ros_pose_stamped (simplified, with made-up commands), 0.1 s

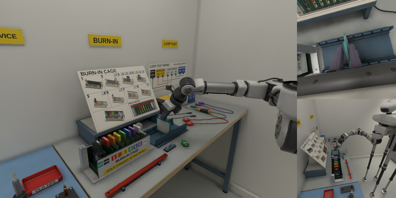R 765 -141 974, 57 -1 -82, -2 -100 0, 15. Base. Camera 272 482 1311, 67 -68 -29, -71 -70 1
pose: {position: {x: 0.7651, y: -0.1409, z: 0.9744}, orientation: {x: 0.954, y: -0.008, z: 0.298, w: 0.004}}
gripper: {position: 0.0151}
base: {forward: 0.0000, left: 0.0000, turn_left: 0.000}

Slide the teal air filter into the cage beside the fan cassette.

pose: {position: {x: 0.7647, y: -0.1416, z: 0.9739}, orientation: {x: 0.954, y: -0.008, z: 0.298, w: 0.004}}
gripper: {position: 0.0001}
